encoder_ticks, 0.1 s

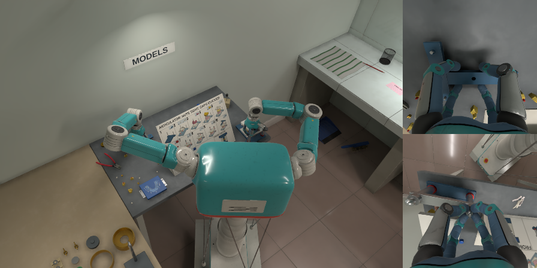R joints 85 39 -64 113 92 -97 2, 373 -83 89, -1 -1 -100, 1 100 -1, 9, tips 0 -11 122, 10 0 122, 0 12 123, -12 0 122. L joints 102 104 -122 104 -77 63 2, 361 548 17, 0 0 -100, 99 -17 -1, 48, tips 0 31 123, 32 0 123, 0 -31 124, -31 0 123. Torso joints 374. Base. Camera -805 197 1474, 64 0 -77, 1 -100 2
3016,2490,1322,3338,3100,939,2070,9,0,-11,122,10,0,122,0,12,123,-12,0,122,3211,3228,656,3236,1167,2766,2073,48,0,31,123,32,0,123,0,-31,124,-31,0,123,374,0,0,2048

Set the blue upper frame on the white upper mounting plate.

3012,2488,1318,3335,3095,942,2070,0,-1,15,102,-26,1,86,-2,-28,82,27,1,83,3210,3226,656,3235,1168,2766,2073,38,0,26,123,27,0,123,0,-25,124,-26,0,123,373,0,0,2048
